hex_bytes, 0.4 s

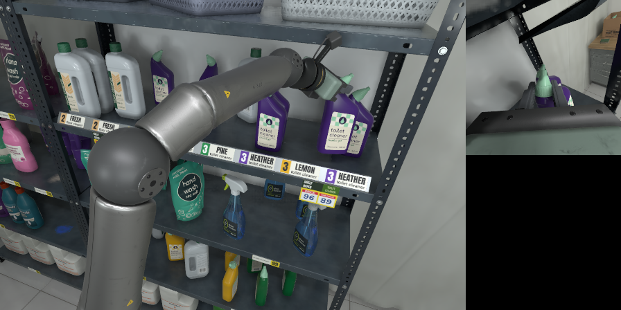R 281 232 698, 78 31 54, 48 26 -84, 29. Base. Camera 1240, 2 54 84, 100 -3 0

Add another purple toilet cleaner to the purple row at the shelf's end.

76F8E9A8E50790990FFFF800800800
